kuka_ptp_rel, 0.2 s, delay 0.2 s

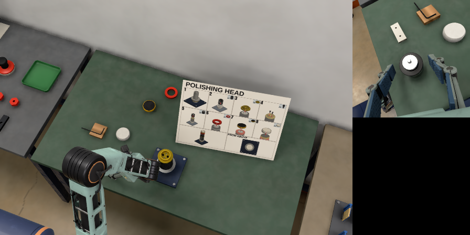R joints -19 25 -39 137 79 57 30, 414 70 63, 26 59 -77, 91 -40 0, 80. Torso joints 304. Base. Camera -153 -289 1614, 47 10 -88, 20 -98 0

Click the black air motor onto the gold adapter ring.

PTP_REL {A1 0.40, A2 1.78, A3 1.08, A4 -0.17, A5 2.07, A6 0.00, A7 -1.66}
